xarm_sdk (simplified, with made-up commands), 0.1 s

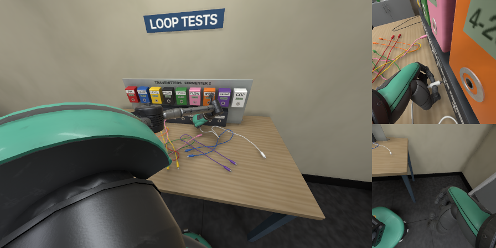R 343 -434 178, -23 39 -89, 97 17 -17, 12, tips 17 28 106, 18 66 108, 6 43 74, -10 40 66, -21 39 60. L 527 519 37, 39 20 -90, 69 -71 14, 1, tips 19 -35 106, 19 -56 108, 7 -45 63, -10 -43 56, -22 -42 51. Base. Head 52 37. Camera 87 68 559, 45 63 -64, 78 -62 -6
right.set_servo_cartesian([343.1, -433.8, 177.6, -169.3, -24.4, 95.7])
right.set_gripper_position(105)
right.move_thumb(17.5, 27.9, 106.3)
right.move_index(17.6, 66.1, 107.5)
right.move_middle(6.2, 43.4, 74.2)
right.move_ring(-9.7, 40.2, 66.2)
right.move_little(-21.2, 39.2, 59.9)
left.set_servo_cartesian([526.9, 519.0, 37.1, 170.9, -24.7, 47.8])
left.set_gripper_position(9)
left.move_thumb(19.2, -34.6, 105.9)
left.move_index(19.5, -56.4, 107.9)
left.move_middle(6.5, -44.8, 62.6)
left.move_ring(-9.9, -43.0, 55.7)
left.move_little(-21.8, -41.8, 50.7)
base.move(0.0, 0.0, 0.0)
head.move(51.6, 36.9)

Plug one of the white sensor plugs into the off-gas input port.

right.set_servo_cartesian([343.0, -433.8, 177.6, -169.2, -24.5, 95.7])
right.set_gripper_position(107)
right.move_thumb(17.4, 28.3, 106.0)
right.move_index(17.5, 66.2, 107.6)
right.move_middle(6.1, 43.4, 74.2)
right.move_ring(-9.7, 40.2, 66.3)
right.move_little(-20.4, 38.7, 59.7)
left.set_servo_cartesian([530.9, 522.2, 36.8, 170.9, -24.7, 47.8])
left.set_gripper_position(0)
left.move_thumb(20.3, -42.6, 102.1)
left.move_index(20.5, -48.5, 103.9)
left.move_middle(6.5, -44.9, 62.6)
left.move_ring(-10.0, -43.3, 55.6)
left.move_little(-21.4, -41.8, 50.7)
base.move(0.1, 0.1, 0.0)
